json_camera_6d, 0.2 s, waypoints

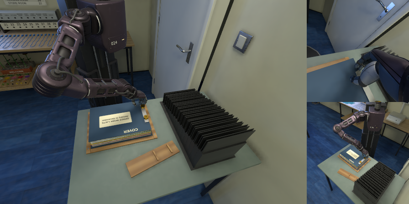R -90 7 813, -6 71 70, 69 -48 55, 23, tips 13 23 104, 18 57 105, 3 60 105, -10 58 102, -23 59 92. Base. Camera 660, 6 -72 -70
{"arm": {"position": [-0.090, 0.007, 0.813], "rotation": [-0.722, -0.514, 0.464, 0.690, -0.476, 0.545], "gripper": 0.023, "thumb": [0.013, 0.023, 0.104], "index": [0.018, 0.057, 0.105], "middle": [0.003, 0.060, 0.105], "ring": [-0.010, 0.058, 0.102], "little": [-0.023, 0.059, 0.092]}, "base": [0.000, 0.000, 0.000]}

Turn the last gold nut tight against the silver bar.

{"arm": {"position": [-0.062, 0.027, 0.794], "rotation": [-0.721, -0.513, 0.466, 0.691, -0.475, 0.545], "gripper": 0.020, "thumb": [0.013, 0.025, 0.103], "index": [0.018, 0.056, 0.105], "middle": [0.003, 0.058, 0.105], "ring": [-0.010, 0.059, 0.102], "little": [-0.023, 0.059, 0.092]}, "base": [0.000, 0.000, 0.000]}
